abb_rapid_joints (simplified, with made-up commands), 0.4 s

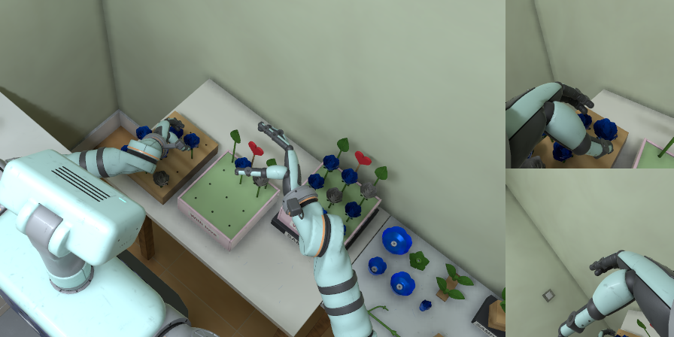R joints 42 59 -14 130 -99 40 -110, 370 -66 591, -25 96 -10, 96 26 12, 81, tips 13 -10 103, 18 89 104, 3 90 105. L joints 15 31 -33 113 15 -93 146, 487 208 188, 58 -35 -74, -51 -86 1, 54, tips 12 -6 104, 18 -72 105, 3 -73 105. Torso joints 380. Base. Camera -125 -348 1537, 43 23 -87, 63 -77 10
T_ROB_R: MoveAbsJ [42.0,59.0,-14.4,130.2,-98.6,39.6,-109.6], v10, fine, tool0;
T_ROB_R: g_MoveTo 80.6;
T_ROB_R: Set_thumb [12.6,-10.3,103.3];
T_ROB_R: Set_index [17.8,89.0,104.3];
T_ROB_R: Set_middle [3.4,89.6,105.3];
T_ROB_L: MoveAbsJ [14.7,31.1,-32.6,113.4,15.5,-92.9,146.1], v10, fine, tool0;
T_ROB_L: g_MoveTo 54.3;
T_ROB_L: Set_thumb [12.2,-5.8,104.3];
T_ROB_L: Set_index [18.1,-72.5,105.4];
T_ROB_L: Set_middle [3.0,-72.9,104.8];
Set_torso [380.0];
Set_base [0.0,0.0,0.0];

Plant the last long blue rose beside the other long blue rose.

T_ROB_R: MoveAbsJ [42.1,59.0,-14.4,130.2,-98.6,39.6,-109.5], v10, fine, tool0;
T_ROB_L: MoveAbsJ [14.0,33.7,-32.3,111.8,15.3,-88.7,145.7], v60, fine, tool0;
T_ROB_L: g_MoveTo 54.8;
T_ROB_L: Set_thumb [12.2,-5.6,104.3];
T_ROB_L: Set_index [18.1,-73.0,104.6];
T_ROB_L: Set_middle [3.1,-73.1,104.9];
Set_base [0.0,0.2,0.0];
